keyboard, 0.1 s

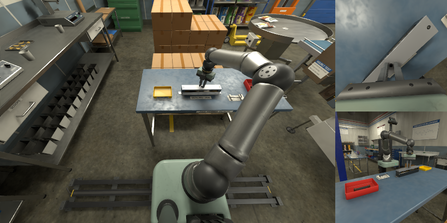R 252 554 630, 0 100 0, 74 0 -67, 16. Base. Camera 633, 0 81 58, 100 0 0

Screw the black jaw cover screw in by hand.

> x13
